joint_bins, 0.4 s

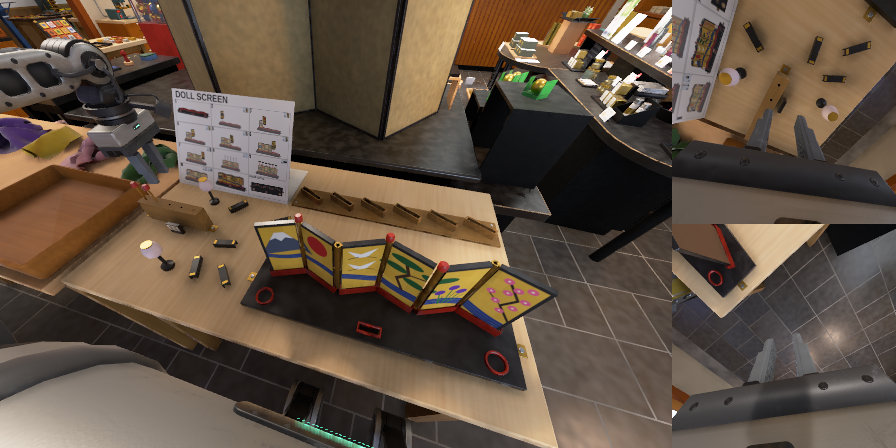R joints 131 78 -121 100 -81 98 -45, 390 -430 262, 0 0 -100, 91 -42 0, 24. L joints 118 77 -121 77 -83 89 -75, 416 534 202, -1 -1 -100, -96 -28 1, 32. Torso joints 393. Base. Head 16 48. Camera 116 22 504, 64 18 -74, 28 -96 0

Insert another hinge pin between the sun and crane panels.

128 128 128 128 128 128 128 58 91 97 134 19 153 120 48 73 128 128 128 128 128 128
